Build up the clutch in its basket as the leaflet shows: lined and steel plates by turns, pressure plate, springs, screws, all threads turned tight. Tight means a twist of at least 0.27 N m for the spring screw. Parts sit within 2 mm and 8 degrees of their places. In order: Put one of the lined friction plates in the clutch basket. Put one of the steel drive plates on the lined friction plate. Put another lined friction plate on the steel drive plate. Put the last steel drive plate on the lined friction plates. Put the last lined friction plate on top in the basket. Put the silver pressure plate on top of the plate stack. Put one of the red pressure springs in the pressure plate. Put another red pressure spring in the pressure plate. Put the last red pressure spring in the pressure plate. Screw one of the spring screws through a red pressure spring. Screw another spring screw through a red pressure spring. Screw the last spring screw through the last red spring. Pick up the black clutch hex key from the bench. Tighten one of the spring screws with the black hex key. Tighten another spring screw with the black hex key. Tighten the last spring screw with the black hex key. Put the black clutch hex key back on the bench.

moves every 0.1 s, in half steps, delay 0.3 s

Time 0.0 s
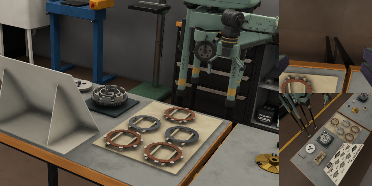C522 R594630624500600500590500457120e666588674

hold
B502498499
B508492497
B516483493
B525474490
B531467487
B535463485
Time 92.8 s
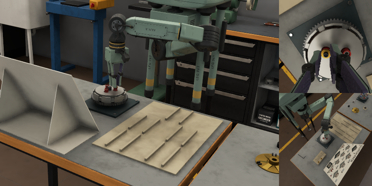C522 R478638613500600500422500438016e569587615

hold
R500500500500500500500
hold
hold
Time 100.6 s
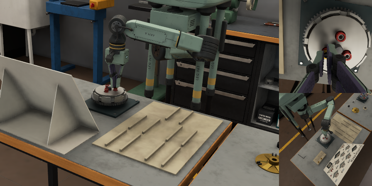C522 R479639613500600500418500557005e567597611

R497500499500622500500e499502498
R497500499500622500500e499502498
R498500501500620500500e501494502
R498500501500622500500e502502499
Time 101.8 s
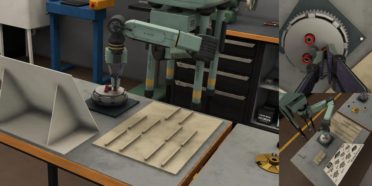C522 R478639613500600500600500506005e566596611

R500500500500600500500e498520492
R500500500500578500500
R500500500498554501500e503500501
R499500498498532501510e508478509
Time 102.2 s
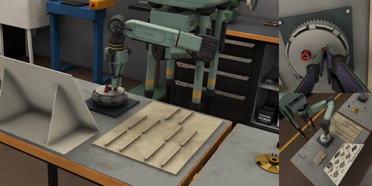C522 R478639613500600500570500428005e566597610

R499500498500516500500
hold
hold
hold
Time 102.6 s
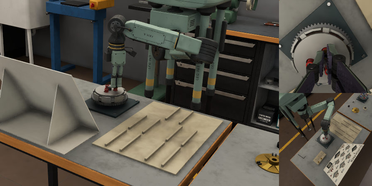C522 R478639613500600500533500406008e566597611

hold
R484482500500482500506
R465468500500460500500
R438472502500432500500e445444503
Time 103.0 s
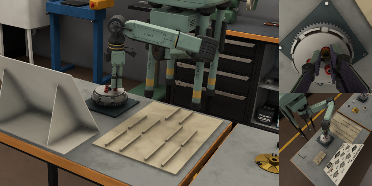C522 R478639613500600500532500405016e566597610

R418490503500408500500
R409498504500398500500e416470492
R406500503498394501500e412484490
R406500503499394503500e410502486
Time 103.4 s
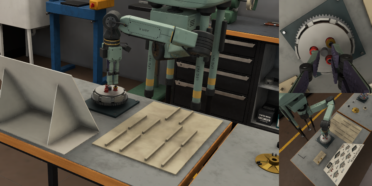C522 R471635613500600500556500417022e560591611

R406500503498392501500e410498494
R406500503498394501500e408510495
R404502504498392501500e409504504
R406502503499394503500
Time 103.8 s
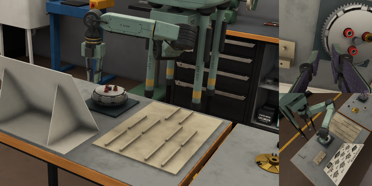C522 R450635614500600500599500484022e537586609

R409500501499396503500e414504512
R408498502499394503500e413510515
R406504503500394500500
R415512502500404500500
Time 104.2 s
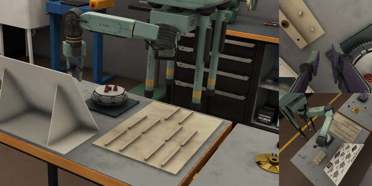C522 R433635615501600500587499549022e522586610

R425522503498414501500
R449538500498440501500
R468548501498464501500
R487552501498484501500
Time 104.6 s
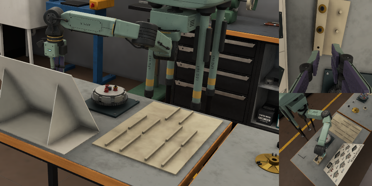C522 R415635615501600501532499595022e504587615

R496546500499494503500
R500528500
R502510499
hold
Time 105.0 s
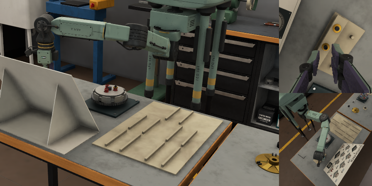C522 R407644616501600500502500600022e497590616

hold
R500512500500500500497
R501524497
R501530497
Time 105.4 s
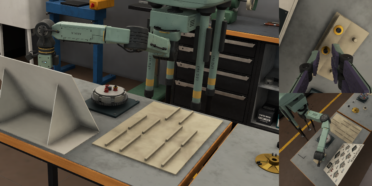C522 R407648616500600500502500600022e498591615

R500524500
R501514502
R500504500
hold
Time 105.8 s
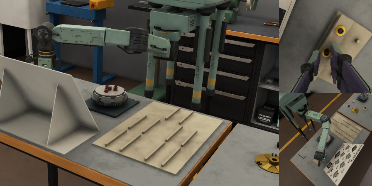C522 R407652615500600500501500600019e498593615

R500498500500500500481
hold
R500500500
hold
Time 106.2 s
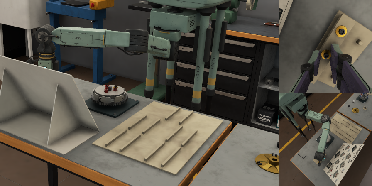C522 R407653615500600500501500600019e498594614

hold
hold
hold
hold
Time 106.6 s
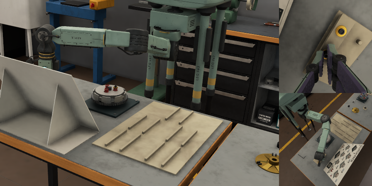C522 R407653615500600500501500600006e498594614

R500476500
R500450500
R500422500
R507416500500492500500
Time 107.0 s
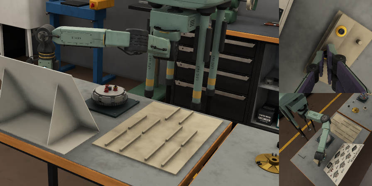C522 R407653615500600500501500600005e498594614

R528424497500464500500e524464504
R556446492501432497500e549478489
R574472491502408499500e569494475
R581490491502398499500e577500472
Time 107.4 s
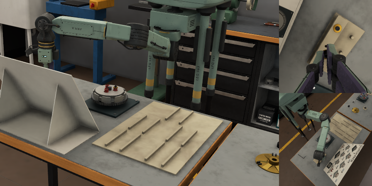C522 R407639615499600500500500600005e498588617

R584502492502394499500e580506473
R585502491502394499500e583504478
R585502491501394497500e582500485
R585500491501394497500e579504487
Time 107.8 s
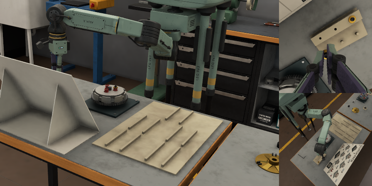C522 R421632614499600500445500584005e511585613

R583500490502394499500e583498494
R584502489502394499500e583508494
R583502490502396499500e580502501
R584502492502394499500e582496509
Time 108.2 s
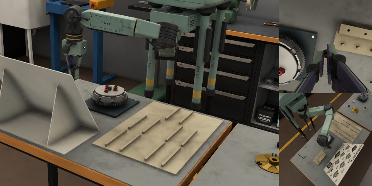C522 R438632612500600500403500524005e528585609

R584502492502394499500e581502510
R581506491502400499500e578502514
R563514492502422499500e560496515
R544520495501446497500
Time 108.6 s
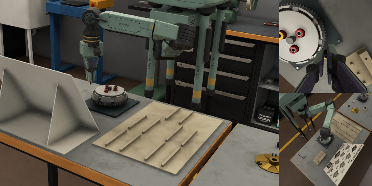C522 R455632610499600500413499451005e545585610

R520516498501472497500
R506508499500490500500
hold
hold
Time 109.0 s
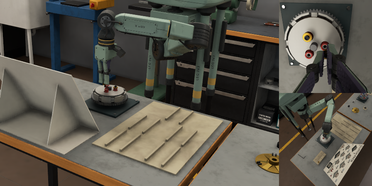C522 R469635608500600500453500412005e558585613

R500504500
R500510500
R500516500
R501518502
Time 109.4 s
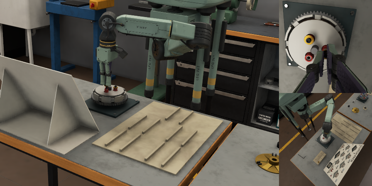C522 R469636608500600500457500410005e559585613

R501512502
R500504500
hold
hold
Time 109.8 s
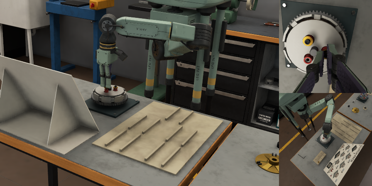C522 R469638608500600500457500410005e560586612

R500502500500550500500
R500502500500600500500
R499502498500624500500e491554477
R499502498500624500500
R499502498500630500500e492534486
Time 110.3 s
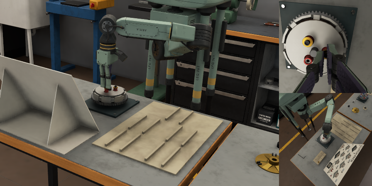C522 R470639608500600500447500415005e560587612

R499502498500628500500e497512495
R499502498500628500500e499502498
R499502498500626500500e497502499
R499502498500626500500e497500499
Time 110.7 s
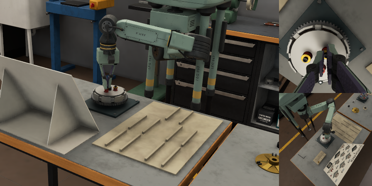C522 R470639608500600500401500486005e558596608

R497502499500628500500e497500499
R497502499500628500500e497498499
R497502499500626500500e500500500
R498502501500626500500
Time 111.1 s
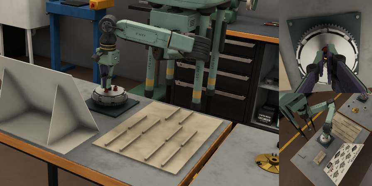C522 R470639608500600500427500569005e558596608

R498502501500626500500e497502499
R498502501500624500500e500500500
R498502501500628500500e502490503
R498502501500628500500e499504498
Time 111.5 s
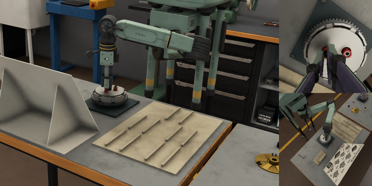C522 R469639608500600500519500598005e558597608

R498502501500628500500e501496502
R498502501500624500500
R500502500500628500500e500498500
R501502502500624500500e499504498
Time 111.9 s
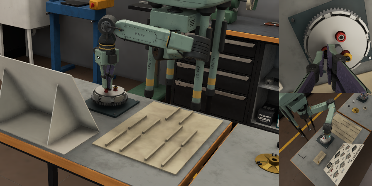C522 R469639608500600500583500555005e557596608

R501502502500622500500e502490503
R500502500500602500500e501496502
R500502500500582500500
R500502500500554500500
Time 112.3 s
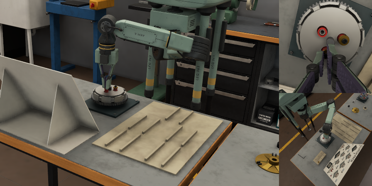C522 R469639608500600500592500461005e557597608

R500502500500534500510
hold
R500502500500506500500
hold
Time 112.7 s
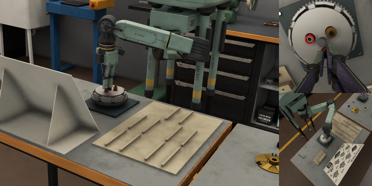C522 R469639608500600500562500422005e557598607

hold
hold
hold
hold
